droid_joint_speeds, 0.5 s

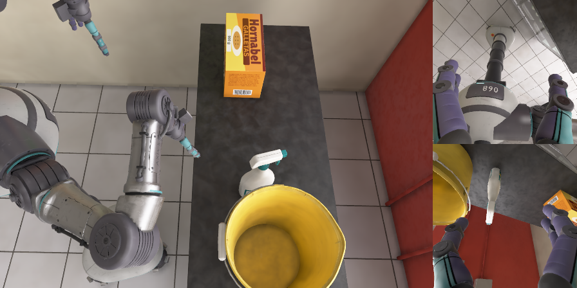R joints 153 72 54 119 -81 -94 -35, 301 -293 428, 32 -12 -94, 23 97 -4, 73, tips 0 -43 96, 8 41 97, -8 41 97. L joints 148 -11 68 46 153 109 -34, 272 -45 565, 0 0 -100, 0 -100 0, 83, tips 0 50 96, 8 -49 97, -8 -49 97. Torso joints 669. Camera 100 -574 1077, 33 31 -89, 72 -70 2

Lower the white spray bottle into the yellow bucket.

[-0.46, -0.02, -0.31, -0.35, -0.84, 0.81, 0.20, 0.30, 0.000, 0.013, 0.001, 0.000, -0.015, 0.001, 0.000, -0.015, 0.001, 0.00, 0.00, 0.00, 0.00, 0.00, 0.00, 0.00, 0.00, 0.000, 0.000, 0.000, 0.000, 0.000, 0.000, 0.000, 0.000, 0.000, 0.000]
